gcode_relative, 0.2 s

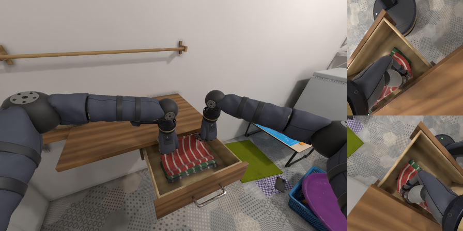R 625 -141 798, 64 27 -72, -66 -28 -70, 0, tips 13 40 124, 21 49 125, 4 49 126, -13 48 122, -28 49 109. L 546 53 799, 67 19 -72, 69 19 69, 0, tips 14 -42 124, 22 -49 125, 3 -46 125, -12 -47 121, -28 -49 110. Base. Head 0 33. Camera 140 0 1219, 84 0 -54, 0 -100 0

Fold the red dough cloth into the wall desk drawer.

G4 P0
